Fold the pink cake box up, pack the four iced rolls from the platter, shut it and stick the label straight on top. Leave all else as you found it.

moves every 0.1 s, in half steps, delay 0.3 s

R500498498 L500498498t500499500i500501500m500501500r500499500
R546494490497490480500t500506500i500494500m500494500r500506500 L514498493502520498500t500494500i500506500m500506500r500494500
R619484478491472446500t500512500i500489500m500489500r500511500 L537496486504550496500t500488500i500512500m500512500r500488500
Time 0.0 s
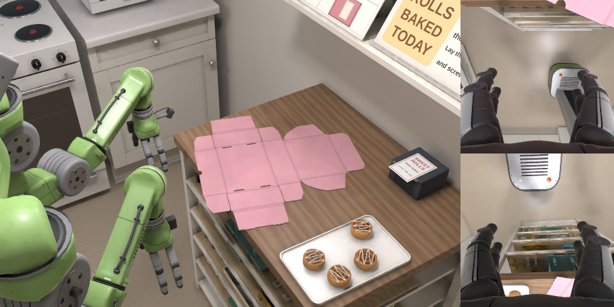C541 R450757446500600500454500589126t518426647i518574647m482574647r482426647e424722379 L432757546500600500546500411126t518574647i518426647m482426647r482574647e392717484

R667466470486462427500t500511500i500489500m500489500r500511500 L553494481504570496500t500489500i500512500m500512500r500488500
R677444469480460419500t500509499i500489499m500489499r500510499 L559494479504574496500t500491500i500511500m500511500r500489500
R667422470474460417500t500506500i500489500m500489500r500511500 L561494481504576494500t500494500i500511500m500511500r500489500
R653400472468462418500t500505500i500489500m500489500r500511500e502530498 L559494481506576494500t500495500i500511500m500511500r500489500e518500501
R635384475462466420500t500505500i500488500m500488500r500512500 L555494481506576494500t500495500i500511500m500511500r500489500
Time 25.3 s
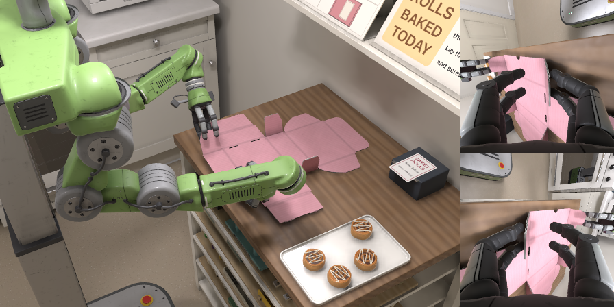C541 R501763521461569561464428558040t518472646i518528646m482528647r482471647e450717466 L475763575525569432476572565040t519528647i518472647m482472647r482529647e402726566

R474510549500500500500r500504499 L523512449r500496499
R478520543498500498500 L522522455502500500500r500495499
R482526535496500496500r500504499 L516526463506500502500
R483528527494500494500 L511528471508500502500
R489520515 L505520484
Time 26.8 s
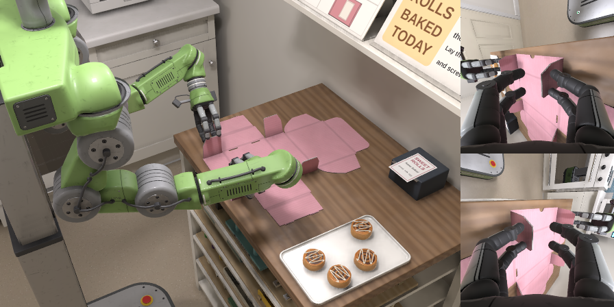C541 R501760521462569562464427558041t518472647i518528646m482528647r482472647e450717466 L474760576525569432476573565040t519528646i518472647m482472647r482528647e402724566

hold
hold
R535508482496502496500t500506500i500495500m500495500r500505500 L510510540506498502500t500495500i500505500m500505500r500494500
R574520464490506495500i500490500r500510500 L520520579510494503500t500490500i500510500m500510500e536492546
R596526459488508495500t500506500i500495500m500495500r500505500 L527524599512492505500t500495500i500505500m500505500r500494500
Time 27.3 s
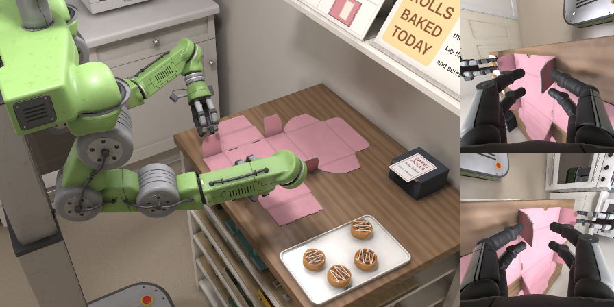C541 R502759519462569561463428559041t518472647i518528646m482528647r482472647e450716466 L474759577525569432476572565040t519528646i518472647m482472647r482528647e402723567

R598526459488508493500t500506500i500495500m500495500r500505500 L527526601514492505500t500495500i500505500m500505500r500494500
R594524457488508491500i500497500m500495500r500503500 L525522601514492505500i500504499m500504499r500495499
R588524458488508491500t500504499i500495499m500495499r500506499 L521522595514492505500t500490497i500514495m500514495r500486495
R572524464490508493500t500509497i500486496m500487496r500514496 L518522579512494503500t500498499i500503499m500503499r500496499
R555524473492506494500t500500499i500499500m500499500r500501500 L515524559510494501500t500493498i500510497m500510497r500489497
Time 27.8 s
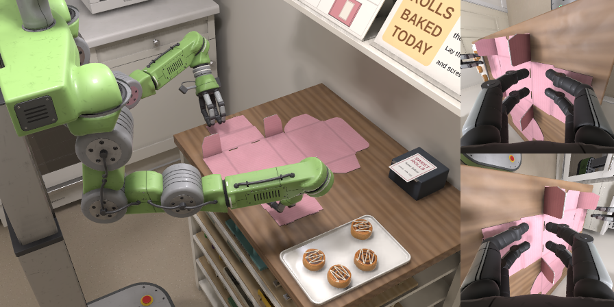C541 R526766509469577556464436567023t518481647i518520646m482521647r482480647e468717466 L480766602525577441469564570023t519519646i518480646m482480646r482520647e413721581

R539526482494504494500t500498501r500497501 L512526543508496502500t500504502i500495503m500495503r500505503
R527526489496504496500 L510526532508496502500r500505502
R514526495 L505526516r500507502
R502524500 L500524500
R494514504 L502514492
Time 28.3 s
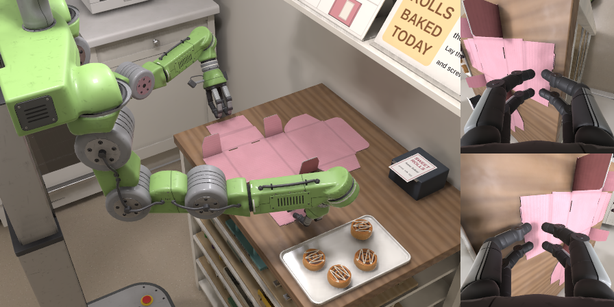C541 R540773503474581552465442573018t518482647i518517646m482517646r482483646e479718465 L485773617525581447465558573015t519516646i518485646m482485646r482515646e419721591

R492504508e494518504 L501504488i500499500m500499500e502502498
R491502510 L503502488
R493500510t500498500 L503500488
R494498508500500500500 L503498490
R496494506 L502494492t500501500
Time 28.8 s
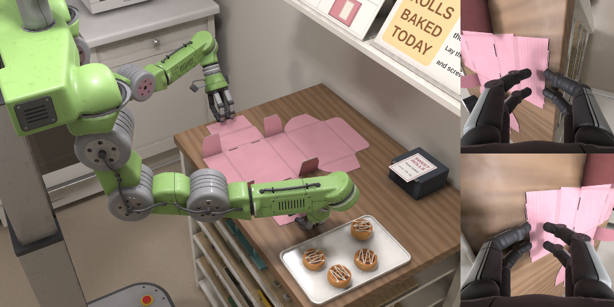C541 R540776504475582552465442574018t518483646i518517646m482518646r482482646e479722465 L486776616525582449464557574019t519517646i518482647m482482647r482518646e419723590

R496490504r500503500 L502490494r500497500
R496484504r500505499 L502484494
R494478502508500504500i500499500m500499500r500505499 L500478494492500496500t500499500r500494499
R494474502514500507500t500505498i500494498m500494498r500510497 L500474494486500493500r500492499
R494472506516500509500t500507498i500492497m500492497r500513496 L502470492484502491500t500497500r500491498
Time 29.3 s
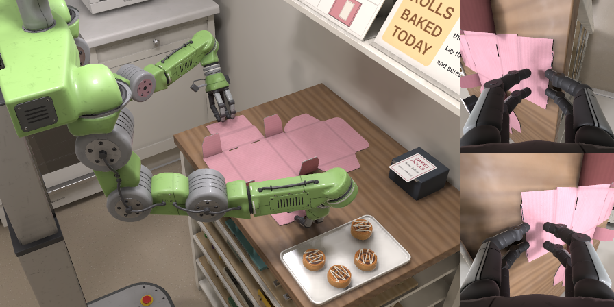C541 R540774505475582552465443574021t518481647i518517646m482518646r482477648e478721466 L486774616525582449464557574022t519520647i518482647m482482647r482523648e419722589

R493468512518498507500 L505468486482502491500t500497499r500489497
R491470516518498507500r500511497 L507470482482500491500t500496499r500488497
R489474521516500509500t500504499i500498500m500497500r500511497 L509474478482500491500r500487497
R487478525514500509500t500501500i500500501m500500501r500508499 L511478473484502493500r500487497
R485482525512498507500t500498501i500502501m500502501r500504500 L513484471488502495500r500489497
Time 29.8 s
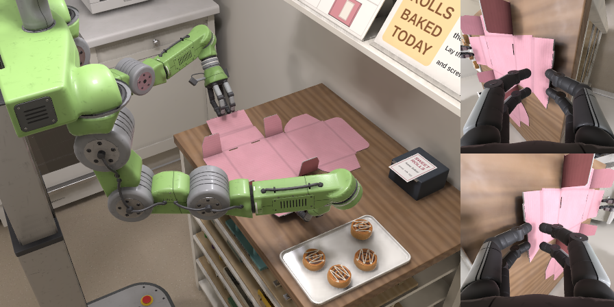C541 R539766506471573561468432566008t518486645i518510643m482510644r482482645e480717464 L487766614530574439468568566020t519519647i518482647m482482647r482523647e419718593

Rt500493503i500508503m500509503r500494503 L509492478r500496499
R494498506504500502500t500492503r500493502 Lt499503501r500505501
Rt500490504i500506502 Lr500507502
Rr500495501 Lt499506502
Rt500492503r500496501 Lt500506503
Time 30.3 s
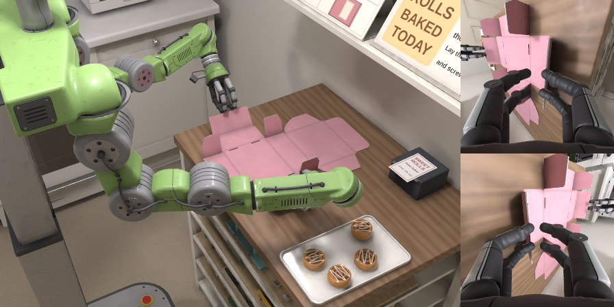C541 R537762510468567567471426561013t518486645i518515646m482516646r482486646e480715464 L489762610532568434471573561015t518513645i518482647m482482647r482512645e419716592

Rr500499501 L502504494t500507503r500504502
Rt500493503 Lt500507503
Rt500493503 Lt500507503r500504501
Lt500507503
Lr500503501
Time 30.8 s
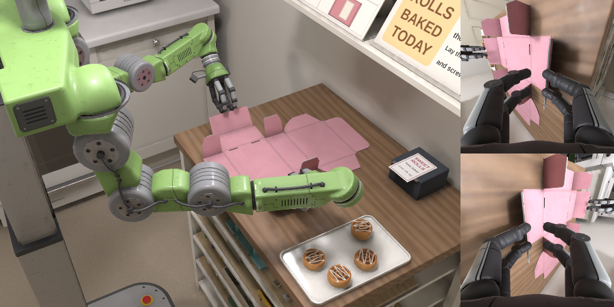C541 R537761510468567567471426560019t518482646i518518647m482518647r482482647e481714464 L489761610532568434471573561018t518516646i518482647m482482647r482517646e419715592

Rt500492503i500502500m500501500r500499500 L502506494t500508503i500498500m500498500r500504501
R502506492494502496500t500486502i500508500m500507500r500493500 L494504508506500504500t500515502i500493500m500493500r500511501
R511506475484502491500t500484502i500508500m500508500 L487504525516500507500t500517502i500492500m500492500r500512500
R516538465475500487500t500489500 L482538535525498511500t500511500r500506500
R514574463473500487500t500502499 L480576535527498513500t500499499r500500499
